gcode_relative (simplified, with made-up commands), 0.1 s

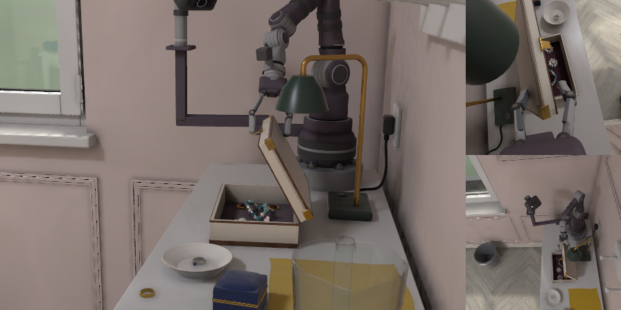R 232 -116 168, 53 0 -85, 8 -100 5, 54. Camera 1391 -35 405, -96 -13 -24, -13 99 1

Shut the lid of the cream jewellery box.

G91 G1 X1.8 Y-10.7 Z-11.5 A5.2 B0.2 C-0.2 S56.7
